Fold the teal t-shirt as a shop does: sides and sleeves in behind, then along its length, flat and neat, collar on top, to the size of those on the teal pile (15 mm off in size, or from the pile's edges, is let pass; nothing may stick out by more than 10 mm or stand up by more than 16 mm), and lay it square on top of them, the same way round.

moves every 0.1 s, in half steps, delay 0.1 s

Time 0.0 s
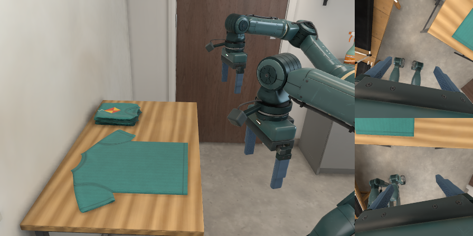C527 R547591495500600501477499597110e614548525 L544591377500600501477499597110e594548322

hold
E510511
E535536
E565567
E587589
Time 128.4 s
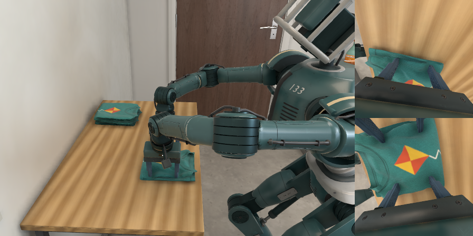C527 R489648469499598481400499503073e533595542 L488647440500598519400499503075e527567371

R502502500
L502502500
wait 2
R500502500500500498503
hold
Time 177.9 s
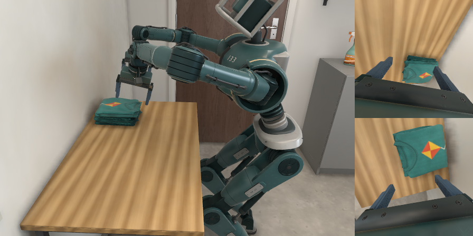C527 R452611570483597485401483503105e510573634 L457608507477595520403476503106e505550430

R564474527497500508500 L549482458498500502500
R561474525499500506500e550490546 L548484460498500502503
R557476523499498506500 L544484462
R553478522499498506500 L538486467500500500500
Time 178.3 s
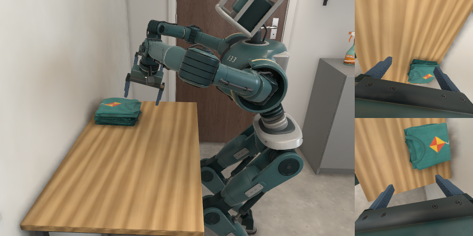C527 R465606575477596483403477503108e521572644 L467605498475595520403474503109e513550421

R545482519497500506500 L533488472
R536484516498500504500 L527490477500500500500
R521492509 L516494486
R508496503500500500500
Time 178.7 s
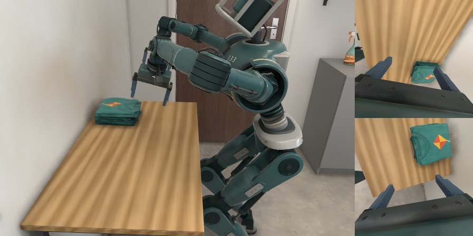C527 R473603578474595482404474503108e527572649 L472603493475595520404474503109e518550415

R500500500 L500500500
hold
hold
hold
hold
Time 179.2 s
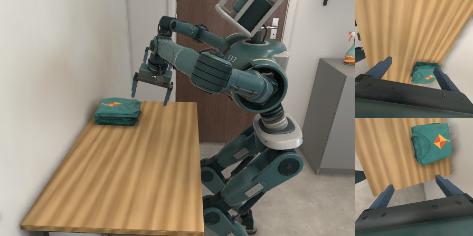C527 R473603578474595482404474503108e528572649 L472603493475595520403474503109e518550415

L500500502
hold
hold
hold
hold
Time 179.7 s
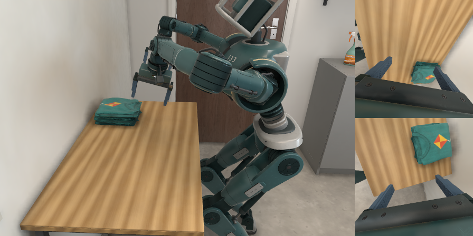C527 R473603578474595482404474503108e528572649 L472603494475595520403474503109e518550415

hold
hold
hold
hold
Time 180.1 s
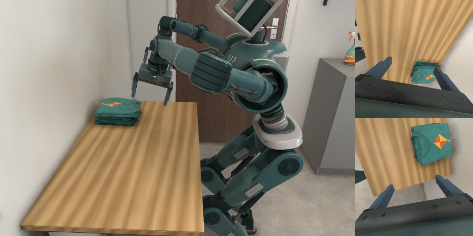C527 R473603578474595482404474503108e528572649 L472603494475595520403474503109e518550415

hold
hold
hold
hold
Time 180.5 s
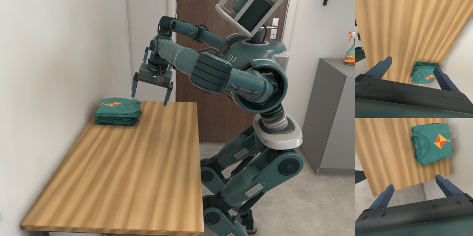C527 R473603578474595482404474503108e528572649 L472603494475595520403474503109e518550415

done
